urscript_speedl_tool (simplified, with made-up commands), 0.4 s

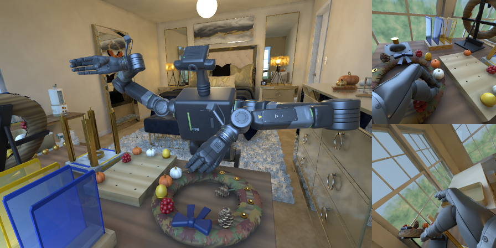R -387 -40 749, -33 18 -93, -94 -15 30, 96, tips 15 -12 123, 21 106 124, 4 106 125, -13 107 122, -28 104 102. L 2 304 551, -59 76 28, 43 0 90, 0, tips 14 -41 124, 23 -50 125, 6 -50 125, -10 -41 60, -21 -40 55. Base. Camera 357, -1 27 96, 100 4 0

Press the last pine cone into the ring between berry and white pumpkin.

right: speedl(in_tool([0.000, 0.000, 0.000, 0.00, 0.00, 0.00]), a=5)
right: rq_move(0)
right: set_thumb([0.000, 0.000, 0.000])
right: set_index([0.000, 0.000, 0.000])
right: set_middle([0.000, 0.000, 0.000])
right: set_ring([0.000, 0.000, 0.000])
right: set_little([0.000, 0.000, 0.000])
left: speedl(in_tool([0.004, -0.003, -0.004, 0.00, 0.00, 0.00]), a=5)
left: rq_move(255)
left: set_thumb([0.000, 0.000, 0.000])
left: set_index([0.000, 0.000, 0.000])
left: set_middle([0.000, 0.000, 0.000])
left: set_ring([0.000, 0.000, 0.000])
left: set_little([0.000, 0.000, 0.000])
set_base([0.000, 0.000, 0.000])
